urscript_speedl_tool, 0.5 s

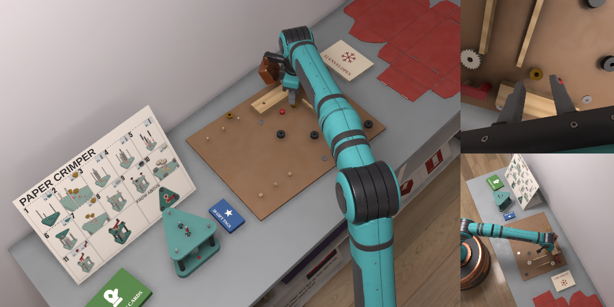R 107 1339 1142, -1 100 0, -31 0 -95, 37. Camera 1403, -6 82 57, 100 7 0

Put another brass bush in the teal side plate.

speedl(in_tool([0.001, 0.000, 0.058, 0.00, 0.00, 0.00]), a=5)
rq_move(170)
